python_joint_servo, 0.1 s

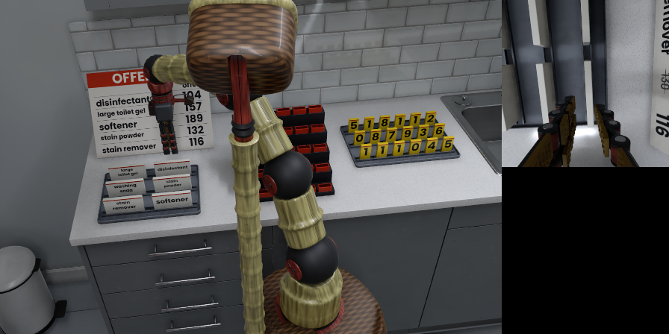R joints -12 24 12 75 0 69 -57, 679 136 138, 0 0 -100, 93 -36 -1, 26. Torso joints 148. Base. Camera -664 486 1142, 70 -33 -63, -45 -89 -3
arm.servo_j([-0.204, 0.419, 0.211, 1.307, 0.005, 1.202, -0.998])
arm.gripper.move(0.026)
torso.move(0.148)
base.move(0.000, 0.000, 0.000)

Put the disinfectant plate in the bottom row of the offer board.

arm.servo_j([-0.212, 0.436, 0.226, 1.309, 0.005, 1.160, -0.997])
